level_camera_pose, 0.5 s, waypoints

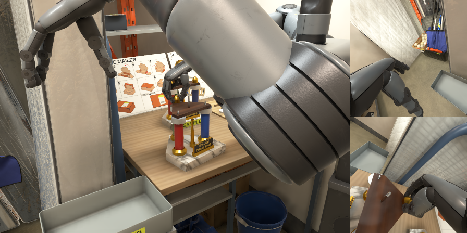R -3 311 940, 0 100 1, -98 0 -19, 17, tips 17 31 124, 25 65 125, 6 63 124, -14 42 57. L -173 101 453, 0 100 1, 99 -1 16, 96, tips 17 13 122, 29 -106 123, 6 -107 125, -18 -107 121. Base. Camera 509, -1 38 93, 100 3 0
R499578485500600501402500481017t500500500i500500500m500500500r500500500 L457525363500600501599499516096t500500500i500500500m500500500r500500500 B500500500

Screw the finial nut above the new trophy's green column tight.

R499578485500600501429499571002t501512497i499493498m500494498r500499500
